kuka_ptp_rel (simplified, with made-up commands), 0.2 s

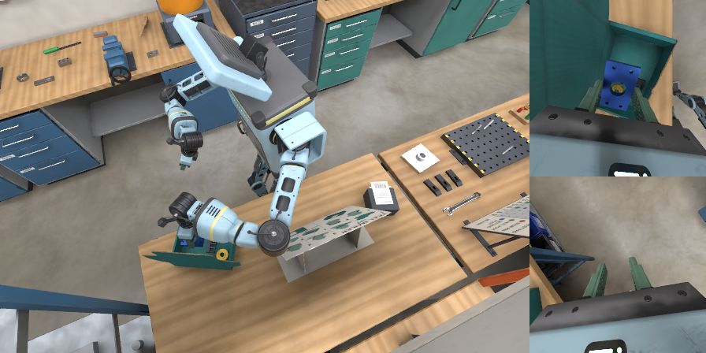R joints 79 22 -85 117 48 -111 117, 405 -94 129, 39 -25 -89, -50 -87 2, 40. L joints 95 52 -85 106 73 -92 23, 485 292 188, 19 15 -97, -49 -84 -23, 51. Torso joints 508. Base. Camera 346 689 1151, -21 -45 -87, -88 48 -4

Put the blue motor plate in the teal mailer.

R: PTP_REL {A1 0.07, A2 0.02, A3 0.05, A4 0.07, A5 0.02, A6 -0.06, A7 0.01}
L: PTP_REL {A1 -2.19, A2 -6.28, A3 -2.71, A4 -8.15, A5 -2.05, A6 1.34, A7 -3.36}
L: GRIP(41.5)
